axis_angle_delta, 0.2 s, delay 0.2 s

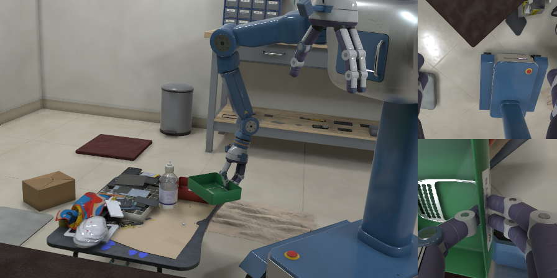R 220 -460 366, 27 0 -96, -96 0 -27, 0, tips 0 -9 145, 12 7 146, -12 7 146. L 546 225 905, 0 0 -100, 0 -100 0, 126, tips 0 75 145, 12 -74 147, -12 -74 147. Camera 1165 788 1025, -53 -79 -30, -84 54 7

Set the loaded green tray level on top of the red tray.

right position: -2.4 -9.1 -0.5; rotation: 0.00 -0.10 -0.99 13.5; thumb: 0.0 1.1 -0.6; index: 0.0 -1.0 -0.4; middle: 0.0 -0.9 -0.4
left position: 0.0 0.0 0.0; rotation: 0.11 -0.99 0.01 0.1
